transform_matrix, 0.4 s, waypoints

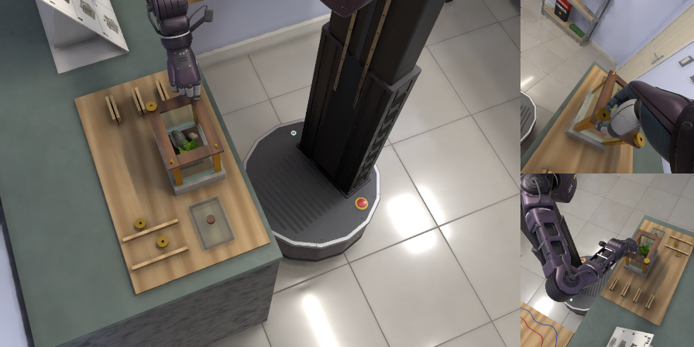R 363 -119 1039, -1 0 -100, 42 91 0, 11, tips 13 24 105, 13 57 105, 6 38 58, -8 34 52, -18 34 47. Base. Camera 697 476 2066, -28 -31 -91, -77 64 2
matrix: -0.909 0.416 -0.006 0.363 0.416 0.909 -0.001 -0.119 0.005 -0.004 -1.000 1.039; gripper: 0.011; thumb: 0.013 0.024 0.105; index: 0.013 0.057 0.105; middle: 0.006 0.038 0.058; ring: -0.008 0.034 0.052; little: -0.018 0.034 0.047
base: 0.000 0.000 0.000

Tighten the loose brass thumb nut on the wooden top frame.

matrix: -0.909 0.417 -0.006 0.363 0.417 0.909 -0.001 -0.119 0.005 -0.004 -1.000 1.040; gripper: 0.016; thumb: 0.004 0.021 0.105; index: 0.021 0.059 0.105; middle: 0.006 0.038 0.057; little: -0.018 0.034 0.046
